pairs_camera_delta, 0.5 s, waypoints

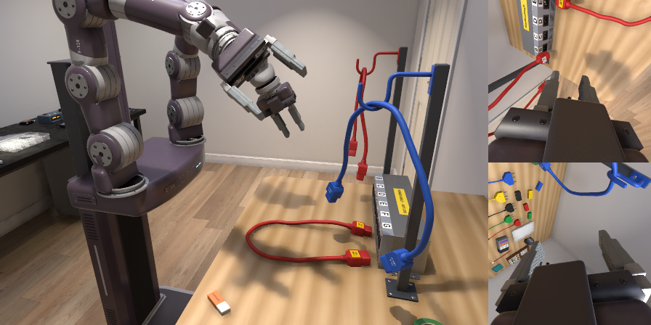R 59 -124 575, 67 66 -35, 69 -72 -3, 94. L 138 -94 934, 53 76 37, -83 39 39, 36. Base. Camera 540, -3 -93 -37

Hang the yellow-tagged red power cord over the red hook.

R: position x=-12 y=+3 z=-7 rotation rx=+0.1 ry=-0.1 rz=+0.4 | L: position x=-67 y=+121 z=-27 rotation rx=-7.0 ry=-16.1 rz=+11.0 | base forward=+0 left=+0 turn_left=+0.0
